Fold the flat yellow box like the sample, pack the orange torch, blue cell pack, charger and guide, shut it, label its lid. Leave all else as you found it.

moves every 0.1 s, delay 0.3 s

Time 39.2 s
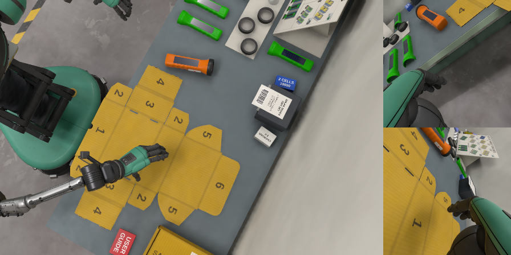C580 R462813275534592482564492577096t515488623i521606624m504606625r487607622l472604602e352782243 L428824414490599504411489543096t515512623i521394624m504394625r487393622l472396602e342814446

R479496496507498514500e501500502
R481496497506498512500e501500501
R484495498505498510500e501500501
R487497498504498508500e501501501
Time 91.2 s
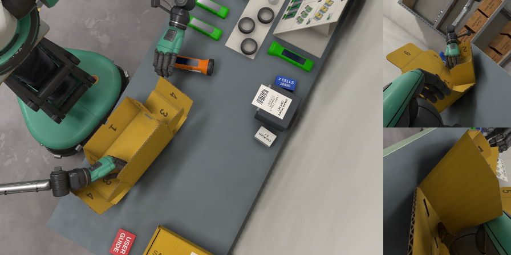C580 R441831269560573468549498587000t518548620i520560626m505555624r488550620l472555609e319789260 L477813357496583444548551572051t515486624i521420625m504420625r488419622l473417609e438786461

R499514501499500500500 L499500500
hold
hold
hold
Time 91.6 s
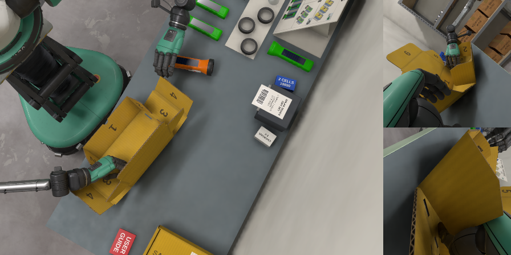C580 R441831269560573468549498587000t518548620i520560626m505555624r488550620l472555609e319790262 L477813357496583444548551571051t515486624i521420625m504420625r488419622l473417609e440786462

hold
R501501500500500500500
Le499504499
Le496513496
Le494519494
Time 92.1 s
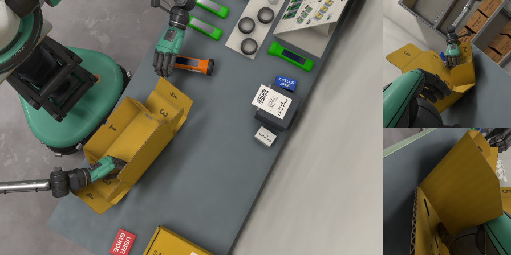C580 R440831269560574469548498588000t518548620i520559626m505555624r488551620l472555609e319790262 L477813357496583444548551571051t515486624i521420625m504420625r488419622l473417609e439786462

hold
hold
hold
R501501500503505506500 L492488509501500500500t500503500i500497500m500497500r500498500l500498500
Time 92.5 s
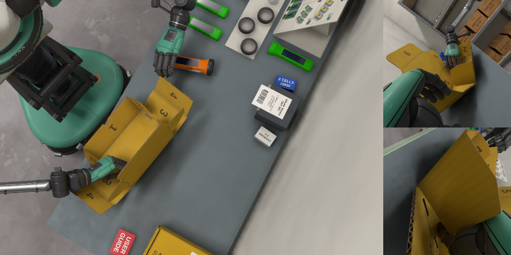C580 R441831269560573469548498587000t519548620i520560626m505555624r488550620l472555609e319790262 L477813357496583444548551571051t515486624i521420625m504420625r488419622l473417609e438791461

R502500499507509511500 L483476514503500500500t500508500i500492500m500492500r500492500l500492500
R503500499509511515500 L476473501507500500500t500513500i500487500m500487500r500487500l500489498
R502500499510511515500 L475480480510500500500t500517500i500484500m500484500r500485500l500488496
R502501498509510514500 L479488467512499500500t500514500i500486500m500486500r500488500l500490496
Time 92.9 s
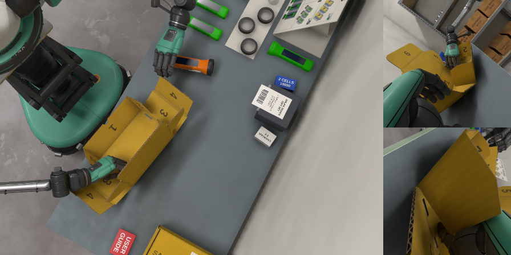C580 R441831269553579469553497585000t519548620i520560626m505555624r488550620l472555609e321789262 L474808360497584445548549572057t515489624i521417626m504417625r488417622l472414609e436788464

R501502498507509511500 L483493466511499500500r500492500e523489482
R501502498506508510500 L484495466510499500500e520514471
R500503498504506508500 L481495459511499500500e522533455
L478493449514499500500e527530440
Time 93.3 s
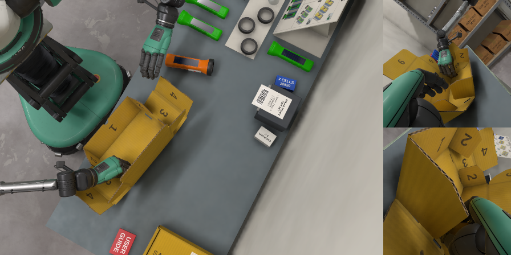C580 R441830269534590473564498577000t519548620i520559626m505555624r488551620l472555609e328787261 L466803351497591459548537580093t515507625i521399626m504400626r487400622l472400605e443778462

L475492443516499499500
L475491442516499499500
L478497446515499499500
L483504450513499499500
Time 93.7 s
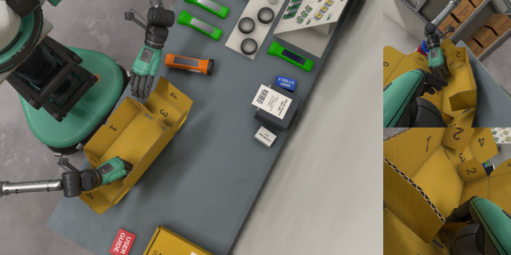C580 R441830269527593475568500573000t519548620i520559626m505555624r488551620l472555609e330786261 L458802337498596473547525585094t515507624i521399626m504399626r487399622l472399604e453789440

L491514456511499499500
Rt501526484 L499522462508499500500
L509533469505500500500
L516541474502500500500
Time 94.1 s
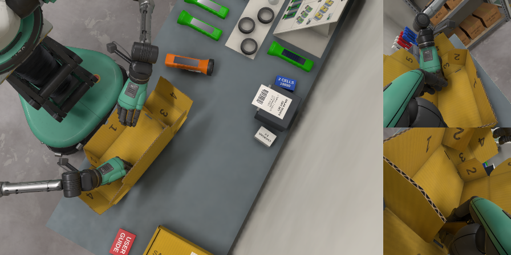C580 R441830269528593475568500573000t519548620i520559626m505556624r488552620l472555609e330786261 L450802315500600495546504589094t515507624i521399626m504399626r488399622l472399604e458789412

L522549479501500500500
L524552481
L519544487
L510532494
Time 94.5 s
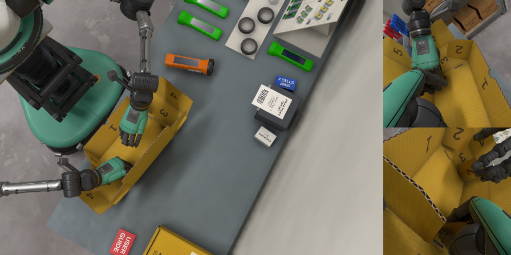C580 R441830269528593475568500573000t519548620i520559626m505556624r488552620l472555609e330786261 L454814305500600501546499589094t515507624i521399626m504399626r488399622l472399604e455792402

L503524500
R499503498 L500524501
R502492492502501503500 L500519500
R507478483505502506500t500524487i500478491m500492497
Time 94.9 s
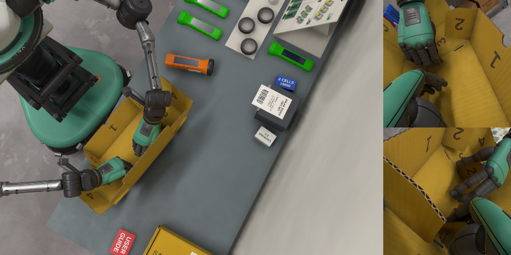C580 R441830269528593475568500573000t519548620i520559626m505556624r488552620l472555609e330786261 L460829300500600501546499589094t515507624i521399626m504399626r488399622l472399604e453796399

R510472481505502505500t500512495i500490497m500496499r500498499 L501517501
R509477485503502503500t500500499i498501500m500499499r500497499 Lm500498502
R507483490t499502499m500500499r501497498l501500499 Lm499497502
R507483492t499502498i498504500m500501498r501498498l501500499 Lt500497500
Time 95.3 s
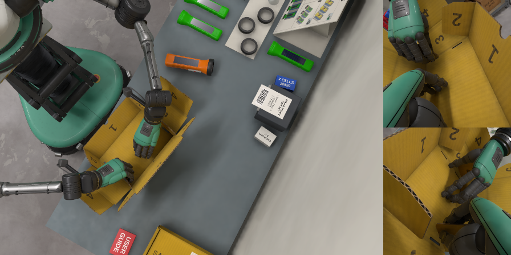C580 R442825266523595478569500573000t520546621i527557626m504557625r487555622l472556609e335784261 L460831300501600498546502589094t515509624i521399626m504401624r488399622l472399604e452797400

R507486493t500503498i498505500m500502499r501499498l500501499 Li501500499m499496502
R507487493501500500500t500501498i499505500m500504500r500501499l500502500 Lt500496501m499495502
R506489493t498490501i500507500m500508501r500506499l500510500
R506489494t497486502i501504500r500507499l500510501 Lt500495502
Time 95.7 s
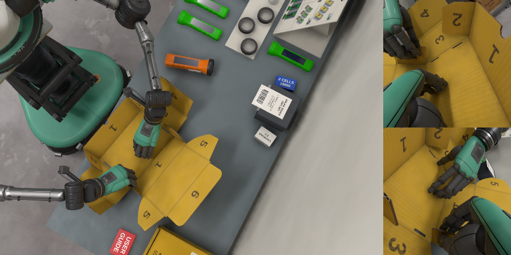C580 R445818262521596479569500572003t518541622i521561626m504558624r488558622l472558608e338781261 L460831300501600497546502589095t515510623i521399626m504401624r488399622l472399604e452797400

R508486493t497486503r500509499e508489500 Lm498494502
R509482492t498493502r500505500l500503500 Lt500495501
R510479492m500501500 L501517502i499500501m498493502
R510480492
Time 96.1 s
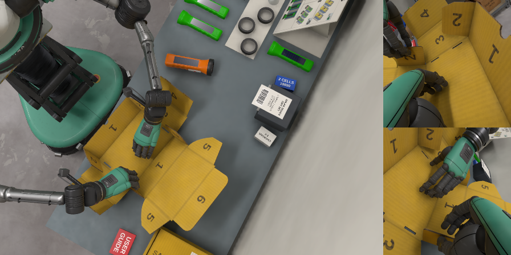C580 R446814260521596480569500572020t516531623i521567626m504566625r488564621l472567609e341779261 L460831300501600497546502589094t515509624i522399625m504401624r488399622l472399604e452797400

R508485493 Lt501495501
Li500501500
R502500498 Lm498493502
hold
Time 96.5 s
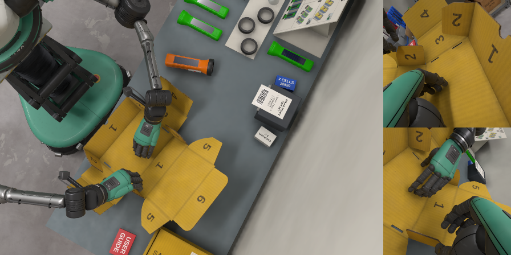C580 R450804258521596480569500572025t515527625i521567626m504567625r488568621l472569609e346774262 L460831300501600497546502589094t515508624i521398626m504400625r488399622l472399604e452796400

hold
Lt501495502m498493501
Lm498492500
R502503496
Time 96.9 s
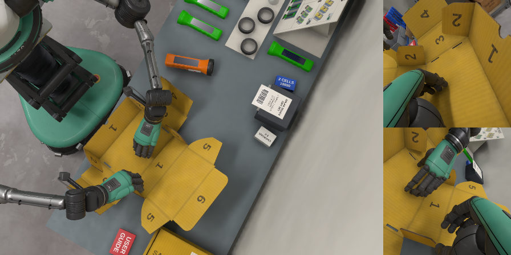C580 R450804258521596480569500572025t515527625i521567626m504567625r488568621l472569609e346774262 L460831300500600497546503589093t515508624i521399625m504400626r488399622l472399604e452797400

hold
hold
Lm498492500
R501502497
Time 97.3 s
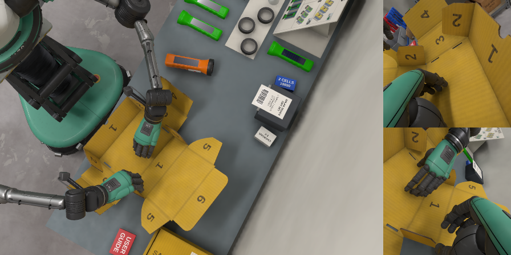C580 R450804257521596480569500572025t515527625i521567626m504567625r488568621l472569609e346774262 L460831300500600497546503589093t515507625i521399625m504399626r488399622l472399604e452797400

hold
R499501499502500500500t500497500i500503500m500503500r500502500l500503500
R492500506506501498500t500492500i500508500m500508500r500508500l500509500
R482500513511501495500t500487500i500513500m500513500r500513500l500514500 Lm498491500
R474503516514501494500t500484500i500516500m500516500r500514501l500515500
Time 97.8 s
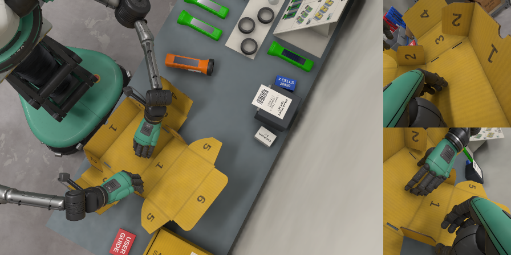C580 R450804257521596481569499572026t515526625i521567626m504567625r488568621l472569609e346774262 L460831300501600497546502589093t515507625i521399625m504399625r488399622l472399604e452796400

R470506516515501493500m500511500r500511500 Lt501497500
R467511517515501493500r500506500e453516496
R465515517515500494500e450514499
R464517517515500494500l500501500e451512502 Lm498493500
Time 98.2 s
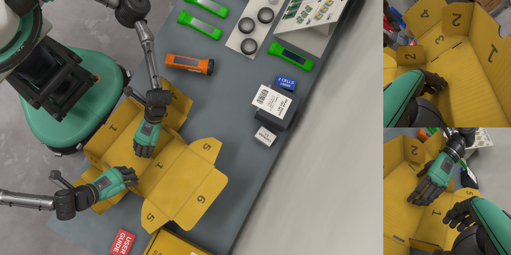C580 R440804264529596496570482570059t515510625i521584626m504584625r488584622l472587609e332780260 L460831300501600497546502589093t515507625i521399625m504399625r488399622l472399604e452796400

R465516517515501494500e452510506
R468516515515501494500e455508508 Lt501495502m499498501
R472515513515500493500e462506509 Lt501494502m499500501
R478515509515500493500 Lm500502502
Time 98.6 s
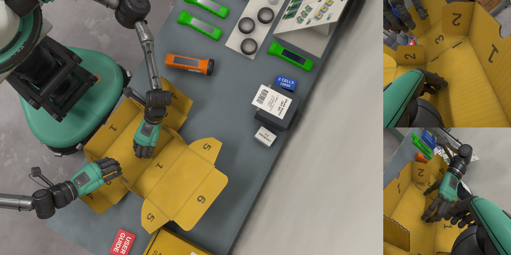C580 R426809273538591514568462563063t515508625i521586626m504585625r488586622l472588609e312785261 L460831300501600498546501589096t515509623i521399625m503393624r488399622l472399604e452797400

R483513505515501494500 Li500501500m501501501
R489511502515501494500 Lt500491502i500503501m501504502
R498507500513499495500 Lt500486503i500506502m501506502
R515497503508493497500 Lt500484503i500507502m501507502
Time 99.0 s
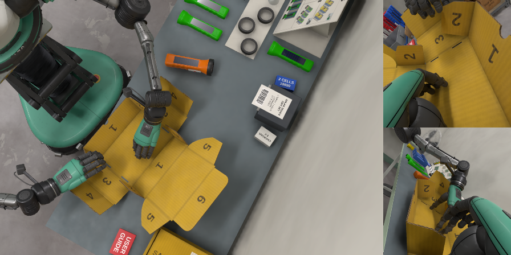C580 R417813278546584529564446554063t515508625i521586626m504585625r488586622l472588609e299788264 L460831300501600498546501589096t515509624i521399625m503392624r488399622l472399604e452796400

R531489509503488500500
R537488519500488501500 Lt501480503i500508501m501508502
R532495527499492502500e536505498 Lt501478503i500509502m501509502
R522503532e519504500
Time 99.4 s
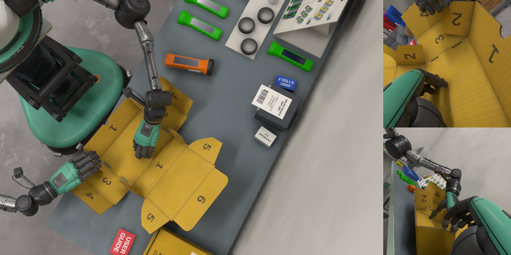C580 R418813280550575543558434549063t515508625i521586626m504585625r488586622l472588609e306794266 L460831300501600498545501589096t515508624i521401626m503392624r488399622l472399604e452796400

R513509532e507505502 Lm501508502
R505514530t500501500
R500515525
R498513516 Lt501479502i499508501m501508501
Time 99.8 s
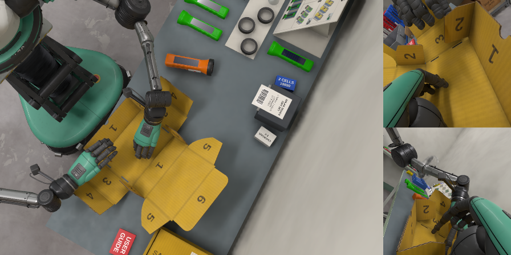C580 R429812291544577547554436555063t515507625i521586626m504585625r488586622l472588609e316796265 L460831300501600499546501589093t515505625i521402627m503392624r488399622l472399604e452796399

R499505502t501501500
R501492478
R500483458 Lt501484502i500507501
R487486449501503500500 Lt501489502i500505501
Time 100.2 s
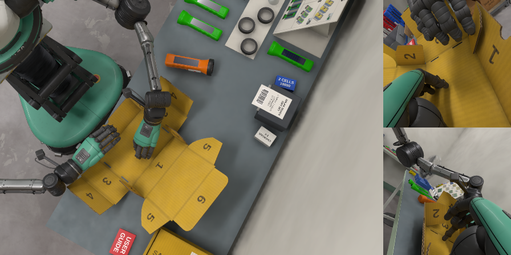C580 R428816300544577547554436555062t514508625i521586626m504585625r488586622l472588609e314798267 L460831300501600499546500589089t514502625i521403627m503394625r488399622l472399604e452796399

R478497453499506500500t500503500i500497500m500497500r500497500l500496500e475487496 Lt501494501i501502500m500502501
R488502466494505502500t500508500i500492500m500491500r500491500l500490500e485486495 Lt500497500i501500500m500501501
R507501479489503504500t500511500i500489500m500488500r500488500l500488500 Lt500499500
R519500486486501506500t500511500i500488500m500488500r500488500l500488500 Lt501499500i500499500m500500501
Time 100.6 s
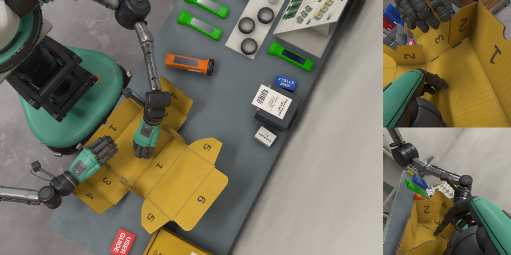C580 R425811285545576546555435553062t515509625i521586626m504585625r488586622l472588609e310794265 L460831300501600499546500589085t515501626i521403627m504397625r488399622l472399604e452796399

R521500487486501507500t500510500i500488500m500488500r500488500l500489500 Lt501501500i500498500
R520499487486501507500t500509500i500494500m500495500r500495500l500495500 Lt501502500
R520500487485501506500t500503500i500495500m500496500r500496500l500496500 Li500498499m500499500
R520500487485501506500t500504500r500498500 Lt501503499
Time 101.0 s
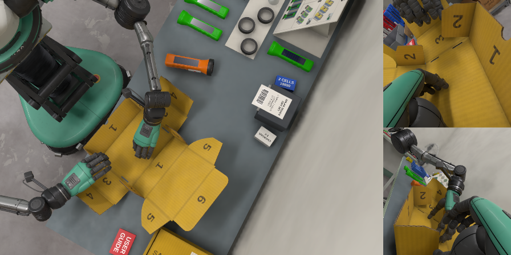C580 R426812276543585532560447560037t515520625i521573626m504572625r488573622l472574609e315790262 L460831300501600499546500589086t514502626i521403627m504397625r488399622l472399604e452796399

R520500487485501506500t500506499i500494499m500497500 Lt501498500i501500500m501499501
R520500487486502506500t500502500i500499500m500499500 Lt501498500
R520500487486502506500 Lt501499500
R520500487485501506500 Lt500501500i500499500
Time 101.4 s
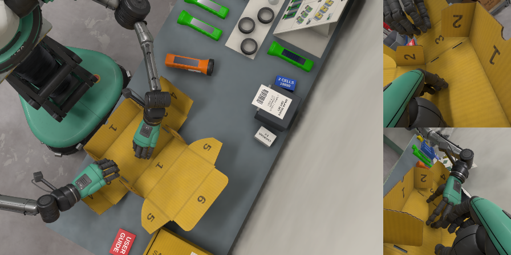C580 R433812270535593514565465568025t515526625i521566626m504566625r488567622l472568609e324785260 L460831299501600499546500589088t514503625i521402626m503398624r488399622l472399604e452796399

R520501487485501506500 Lm500499501
R520501487485501506500e523485500 Lt500502500
R518501488487501505500
R512501492492501503500 Lt501501500
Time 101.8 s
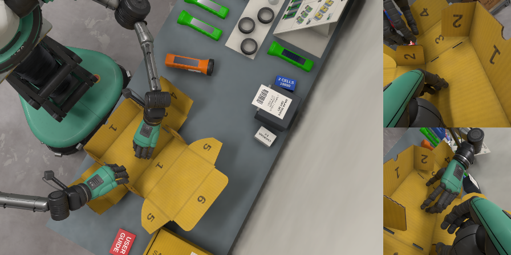C580 R440812264527596494568485572023t515528625i521566626m504566625r488566622l472568609e334781260 L460831299501600499546500589089t515503625i521401626m504398625r488399622l472399604e452796399

Lt501497500i500502500m500500501
Lt501493501i500503500m500501501
R501501499 Lt501492501i500504500
Lt501495501i500502500
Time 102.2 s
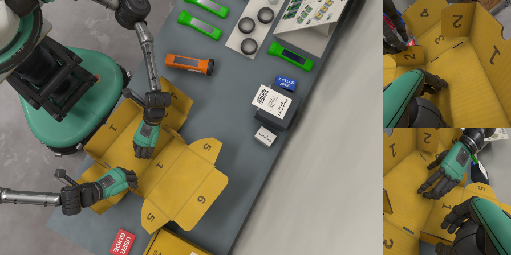C580 R445812260521596480570500572023t515528625i521566626m504566625r488566622l472568609e339777260 L460831299501600499546501589088t515503626i521402627m504398625r488399622l472399604e452796399

Lt501497500i500501500m501500501
Lt501499500i500499500
R502501500 Lt501500500
Lt501501500i500499500
Lt500502500i500499500
Lm500499501
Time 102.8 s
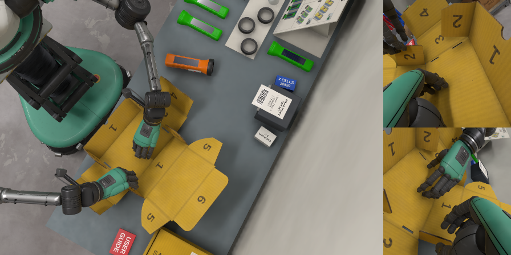C580 R445811260521596480570500572023t515528625i521566626m504566625r488566622l472568609e339777260 L460831299501600499546500589089t515503625i521402626m504398624r488399622l472399604e452796399

Li500499500
Rt500501500i500498500m500499500
R503511499t500503500i500497500m500498500r500495500l500495500 Lt501503500i500499500
R503525499499500500500t501512497i500493498m500497499 L502519504
R503531499t500503500i500497500m500498500r500498500l500498500 L502520504t501502500
R502524499t501507498i500496499m500498499r500499500l500499500 L502521504t501498500i500501500m500500501
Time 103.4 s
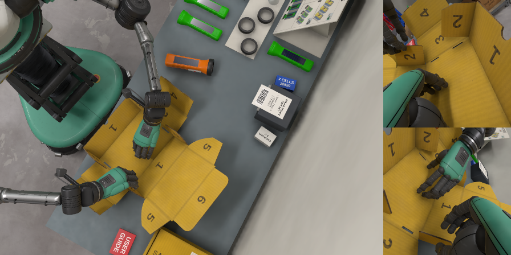C580 R445811260521596480570500572022t515528625i521565626m504565625r488566622l472568609e339777260 L460831299501600499546501589089t514504625i521401626m504398624r488399622l472399604e452796399

R502514499t502516494i499491497m500495498r500499500 L502522504t501496501i500502500m500501501
Rt500501500i500499500m499500500 L502522504
Rt500507498i500496499m500498500 Lt501496501
Rt501507498i500495499m500499500r500496500l500495500 Lt501498500i500501500m501500501
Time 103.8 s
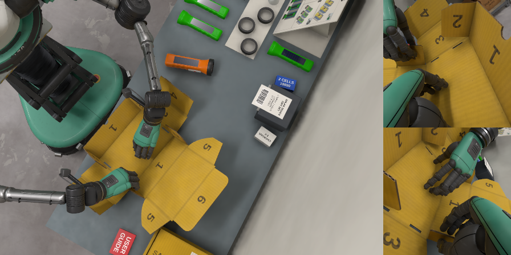C580 R445821260521595479570500572010t516536623i521559625m504562625r488562622l472564609e339781261 L460831299501600498546501589090t514504625i521401626m504398624r488399622l472399604e452796399

Rt502521490i499488495m501493498r500495500l500494500 Lt501499500i501500500
Rt504528484i499483492m500492496 Lt501500500i500499500m501499501
R501502500t504528484i499482492m500493497r501493497
R500502501t505528484i500481492m500493497r501492497l501497499 Lt501500500m500499501
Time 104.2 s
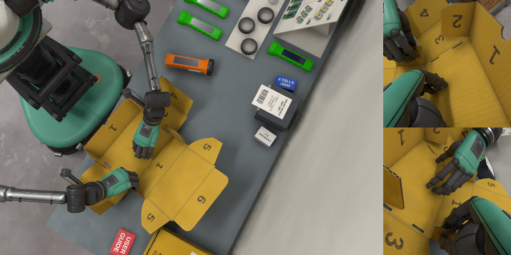C580 R445821261521595479570500572000t516542622i521556624m504560624r488560622l472561609e339781261 L460831299501600499546501589090t514505625i521401626m504398624r488399622l472399604e452796399

R498503502500500500500m501492497r501493497l501496499 Lt501501500
R497503503t506529483i503480491r500494498
R497504502t506530483l501498499
R499503501500501500500
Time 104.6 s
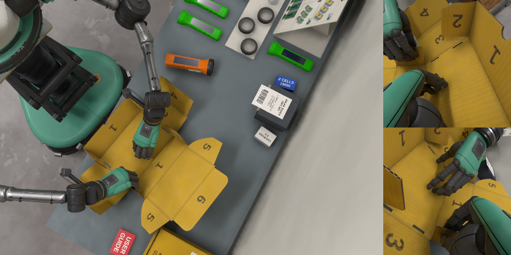C580 R445822261522595479569500572000t514544621i516555624m504557623r488558622l472559609e338782261 L460831299502600499546500589090t514505625i521401626m504398624r488399622l472399604e452796399

R500503500t506532482i498481491l499499500
hold
hold
Lt501502499
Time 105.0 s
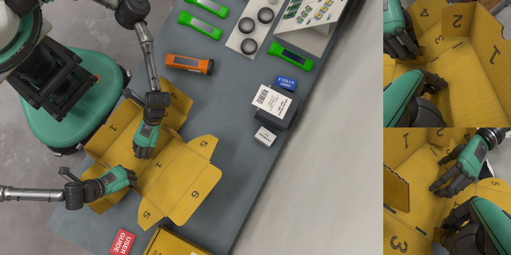C580 R444822262523595478569500572000t515543622i523554624m505556623r487557621l473558609e336782261 L460831299501600499546501589090t514505625i521401626m504398624r488399622l472399604e452796399

R500504501
R498506506500501501500
R495508509499501500500t507532481i498480490r501495498l500497499
R492511510499500499500
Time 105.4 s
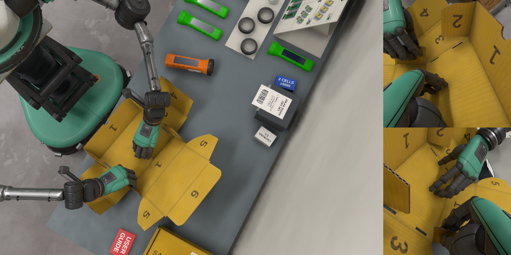C580 R444822263523595478569500572000t515543622i522555625m505556623r487557621l472558609e336782261 L460831299501600499546500589091t514505625i521401626m504398624r488399622l472399604e452796399

R491514509
R491515508500500500500
R494517507500500500500
R499521507499499499500i499478489m500493498r501497499e495504501
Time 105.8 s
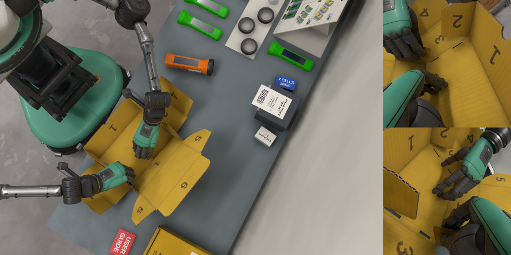C580 R441825266525594476569500572000t515544622i521555625m505556623r487556621l472557609e332783261 L460831299501600499546501589091t514506624i521401626m504398624r488399622l472399604e452796399

R501522506
R502516503
Rt506530482i500475488m500494498l501500500
R502510499501499502500r499500500
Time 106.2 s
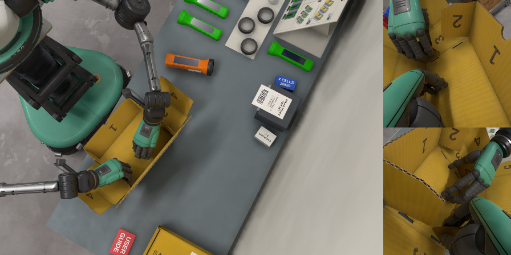C580 R440829269527593474569500573000t516545621i520557625m505556623r488555620l472556608e329785261 L460831299502600499546501589091t514505624i521401626m503398624r488399622l472399604e452796399

hold
hold
R502511499t506529483r501498499
R502512499501500503500 L503519504i501499499
